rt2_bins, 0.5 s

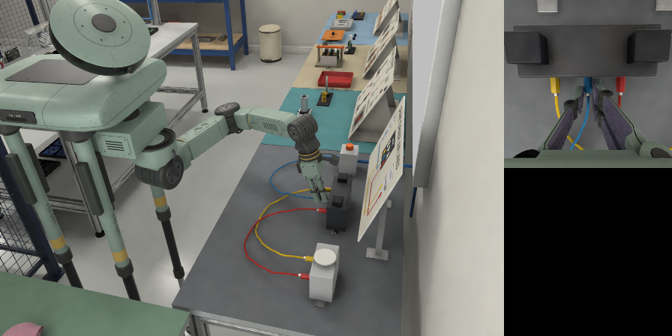R 692 161 65, 24 -1 -97, -2 -100 0, 13. Base. Camera 857 -943 918, -28 79 -55, 95 29 -7

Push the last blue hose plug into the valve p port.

0 128 128 128 128 128 128 191 128 128 128
